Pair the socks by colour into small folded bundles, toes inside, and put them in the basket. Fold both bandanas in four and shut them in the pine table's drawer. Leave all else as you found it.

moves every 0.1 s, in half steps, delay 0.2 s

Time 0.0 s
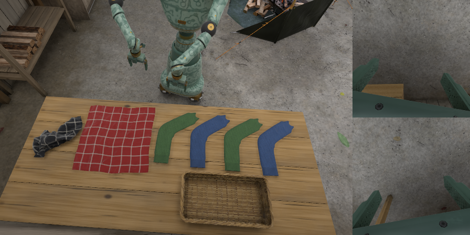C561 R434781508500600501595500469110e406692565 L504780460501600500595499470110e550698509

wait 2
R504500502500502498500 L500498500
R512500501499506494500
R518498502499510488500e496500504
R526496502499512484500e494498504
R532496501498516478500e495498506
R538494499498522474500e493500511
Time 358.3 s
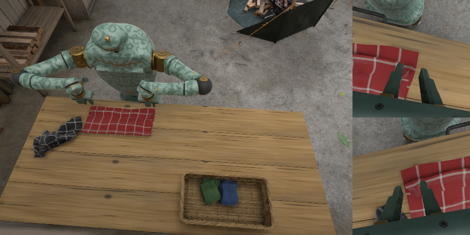C561 R370761414501599514600500495031e299707427 L464762411501599515600500495029e537700412

R501534472490500500500 L491532468492500501500
R502530478490500500500 L494530477491500503500
R502528486490500500500e508540489 L495530485489500502500e492542488
R503526494 L497526495492500501500
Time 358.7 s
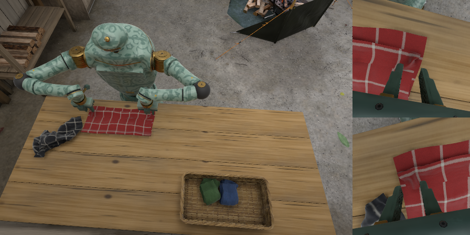C561 R370769406500600508600500495031e300713425 L463770402500600508600500495029e535707409

R502526500494500499500 L498526502494500499500
R502524502 L499524504496500501500
R501522504496500499500 L499524504496500501500
R501520504496500501500 L500522502496500501500
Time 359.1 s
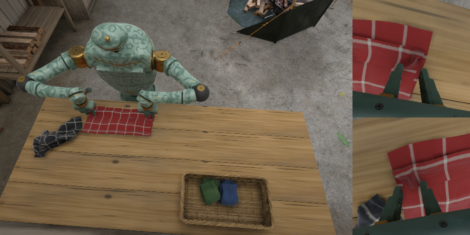C561 R370774405500600504600500495031e300717425 L463775401501600504600500495029e535710409

R502518502496500501500 L498518502496500499500
R502514502496500499500 L497512504496500499500
R501508504496500499500 L499508504496500499500
L499504504
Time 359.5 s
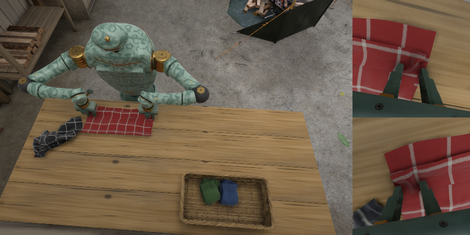C561 R371778405500600502600500495031e300720426 L463779401500600501600500495029e535714409

R502500502498500500497
hold
R502502502500500500494 L499502504500500500496
hold
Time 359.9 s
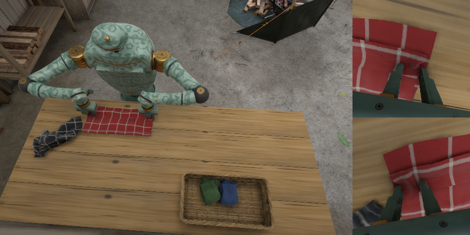C561 R370779405500600500600500495031e300721426 L463779401500600500600500495029e535714408

hold
hold
R502500502500500500495 L498502502500500500495
hold
hold
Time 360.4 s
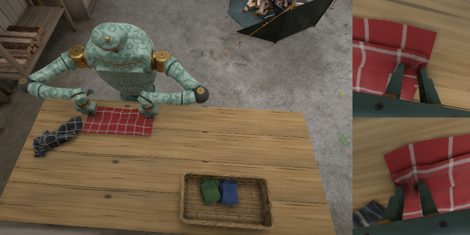C561 R370779405500600500600500495025e300721426 L463779401500600500600500495025e535714409

L499502504
R501500504500500500495 L499502504500500500495
hold
hold
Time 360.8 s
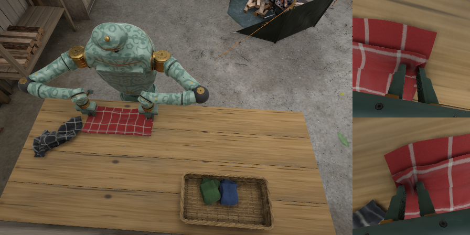C561 R371779405500600500600500495015e300721426 L463779401500600500600500495015e535714409

R502502502
R502502502498500502495 L499502504498500500495
hold
R502500502500500500500 L497502504500500500500
hold
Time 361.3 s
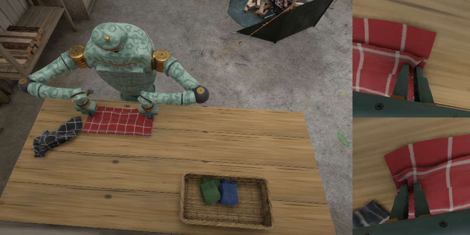C561 R371779405500600500600500495011e300721426 L463779401500600500600500495011e535714408

R500502502500500500497 L500502502500500500497
hold
L499502504
L499502504
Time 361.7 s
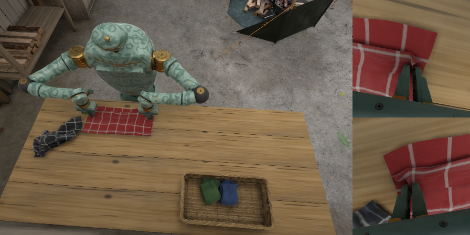C561 R371779405500600500600500495006e300721426 L463779401500600500600500495007e535714408

R499500504500500500495
hold
R500502502
hold
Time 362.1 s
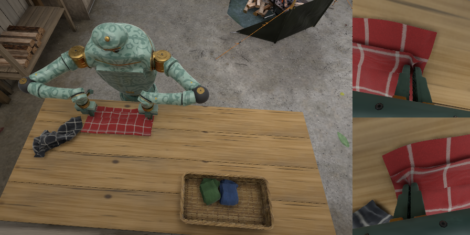C561 R371779405501600500600499495002e300721426 L462779401500600500600500495007e535714408

hold
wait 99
R499500504504500503500 L501502504502500498500
R499498506508500501500 L501500506508500499500
R499494508512500500500 L503496509513500498500
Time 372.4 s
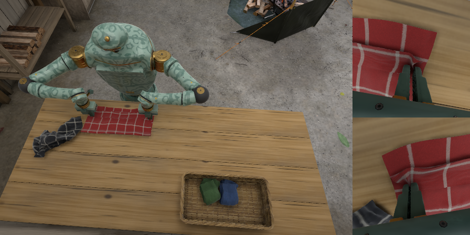C561 R371779405501600500600499495002e300721426 L462779401500600500600500495007e535714408

R498490510514500500500 L502490511514500498500
R498486512514500500500 L502486511514500498500
R498484512514500500500 L502484513514500498500
R498482512514500500500 L504482513514500498495
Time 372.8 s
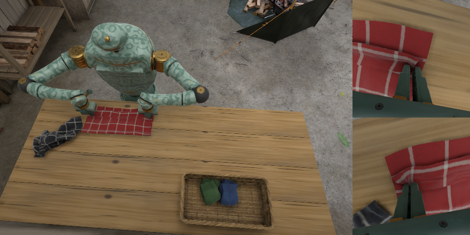C561 R370777406501600509600500495002e300720425 L463778402500600509600500495006e535713408

R498480514514500500500 L504480513514500498500
R498482512512500500500 L504482511513500498500
hold
hold
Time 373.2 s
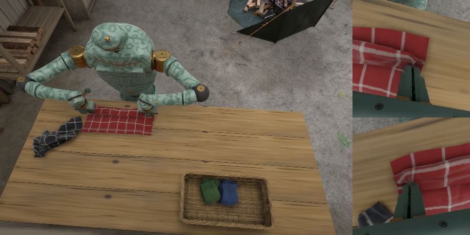C561 R371773408502598519600499495002e301717425 L463774404500598519600501495002e535711409

hold
L504500503498502498500
hold
hold
hold
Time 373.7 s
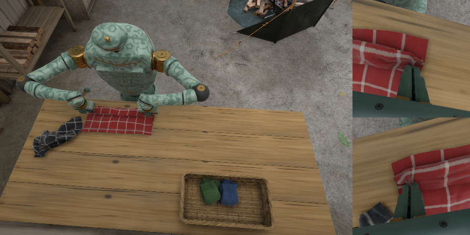C561 R371773409502598521600499494002e301717425 L463773405500598521600501495002e535710409

R498486498491498503500 L502488498492502497500
R499470492483500503500 L501472494484502497500
R500462488481500505500 L499462492480500499500
R503460484481500505500 L498460487480500499500
R503460480483500503500 L497460483482500499500
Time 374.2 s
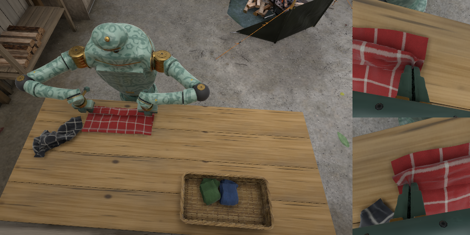C561 R371769407502599514600499494002e301713425 L462769403500599514600501495002e535706409

R500458476484500501500 L497458479484502499500
R499458471486500502500 L499456473486500500500
R498456467486500502500 L498456465486500500500
R499456461486500502500 L499456459486500500500
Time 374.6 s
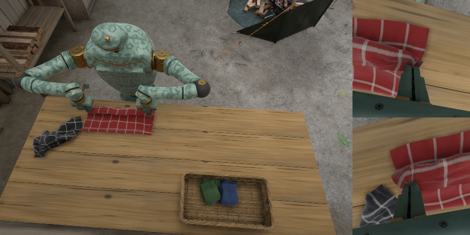C561 R371760403500600502600500494002e301707425 L462761399499600502600501495002e535700410

R497456457486500502500 L499456457486500500500
R496456455486500502500 L498456455484500499500
R495458457486500502500e516506480 L500460455484500499500
R495462457486500502500 L499462457486500500500
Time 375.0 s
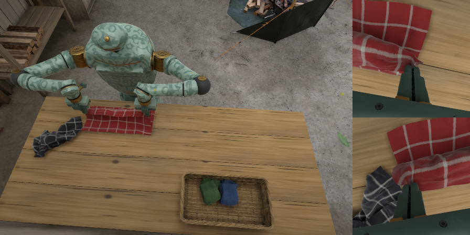C561 R371753395500600494600500494002e302703425 L462753391499600494600501495002e534697411

R495466457486500502500 L499464457486500500500
R495468459486500502500 L499468459486500500500
R497470461487500502500 L499470459488500500500
R497472461489500502500 L499472461488500500500
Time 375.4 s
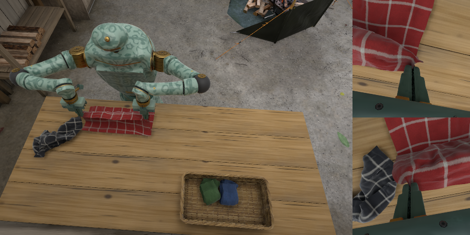C561 R370744384499599483600500495002e304701423 L461745381499599483600500495002e533693411

R497472461489500502500 L499474461488500500500
R497474461489500502500 L499474461490500498500
R497474461487500502500 L499474459490500498500e476518474
R497478461488500500500 L499478459488500500500
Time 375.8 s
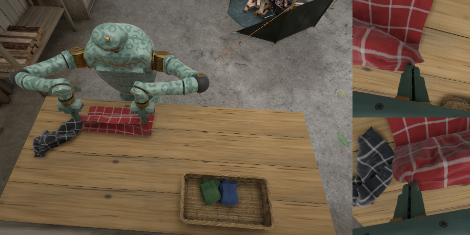C561 R370739376499597476600500495002e306699422 L460739372498597476600501495002e531692410

R497480461490500500500 L501480462488500500500
R497482461489500502500 L501482462488500500500
R496484463489500502500 L500484464490500500500
R498490477 L500490476
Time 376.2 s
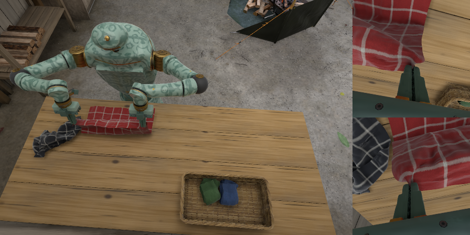C561 R369734367499595470600499495002e308699420 L460735363498595470600501494002e529692409

R497496493
hold
hold
hold
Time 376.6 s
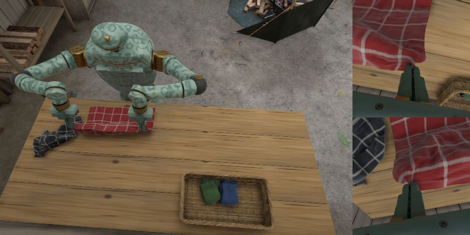C561 R369733362499594467600500495002e308699419 L460733359497594467600501494002e529693408

L502500502
hold
R499502504e516522480 Le483514483
Re515520482 L502500502e482510485
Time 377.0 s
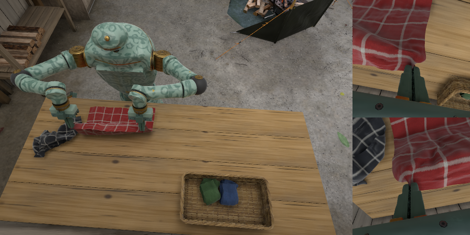C561 R369733362499594466600500495002e308699419 L460733359497594466600501494002e529693408

Re517514487 Le484508487
Re516510489 Le484508487
Re516508491 Le482506489
Re518508491 Le482506489
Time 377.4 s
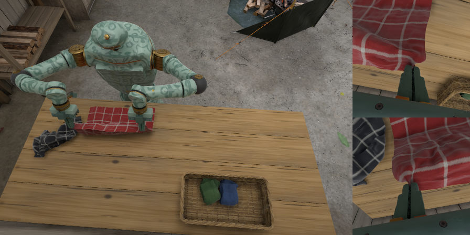C561 R369733362499594466600500495002e309698420 L460733359497594466600501494002e529691409

Re517504493 Le481502491
Re519506493 Le481502491
R500504502e519504495 Le481500493
Re521502496 Le479498492
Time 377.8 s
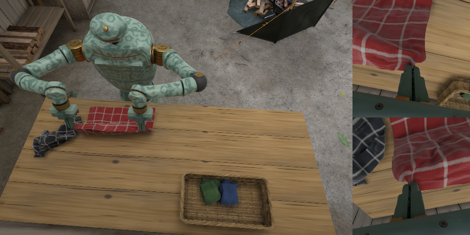C561 R369733363499594466600500495002e309696422 L460733359497594466600501494002e529688410

Re521500496 Le479500492
R497502504e521502496 Le477500492
Re521500496 Le477500494
Re523500496 L502502502e477498494
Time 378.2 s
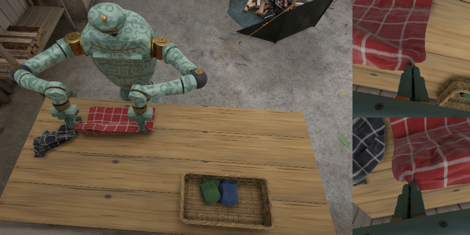C561 R369733362499594466600500495002e310692424 L460733359497594466600501494002e528684412

Re523498496 Le475496494
Re525498496 Le475498494
Re525496496 Le474496496
Re527494497 Le472496495
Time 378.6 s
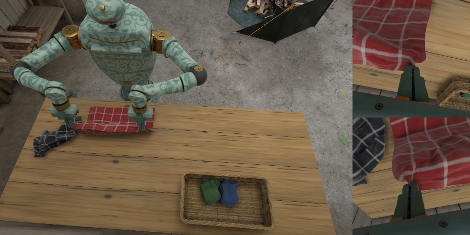C561 R369733362499594466600500495002e310690426 L460733359497594466600501494002e528681414

R499500504e527494497 Le472494495
Re527496495 L503500505e473496493
Re526498492 Le473500491
R497502504e524500490 Le473504491
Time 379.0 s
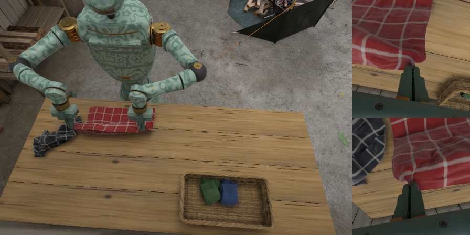C561 R369732362499594466600500495002e311685429 L460733359497594466600501494002e527677416

Re524504490 L502502502498498498500e473504489
R497500506 L502500502e475506490
hold
hold
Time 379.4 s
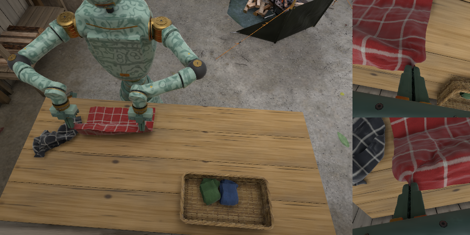C561 R369733362499594466600499495002e312683431 L460733359498594466600501495002e526674417

hold
hold
hold
R498500514489502502500 L502500514492500499500
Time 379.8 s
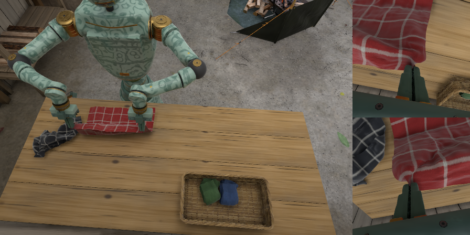C561 R369733363499594466600500495002e312683431 L460733359498594466600501495002e526674417

R498504524481502503500 L504504523484500499500
R499506530479500502500 L505506529478500498500
R499508530479500502500 L505508529478498498500
R497512528479502502500 L505512529480498499500
